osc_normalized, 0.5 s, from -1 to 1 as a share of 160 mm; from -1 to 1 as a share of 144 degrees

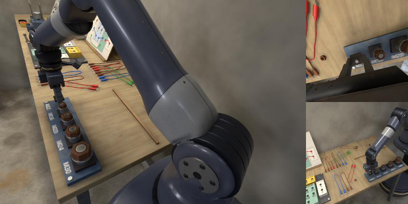R 633 110 55, 1 0 -100, -99 10 -1, 33. Base. Camera 14 225 483, 55 -59 -59, -65 -75 15

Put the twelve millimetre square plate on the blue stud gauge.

[0.000, 0.001, -0.070, 0.000, 0.000, 0.000, 1.00, 0.000, 0.000, 0.000]
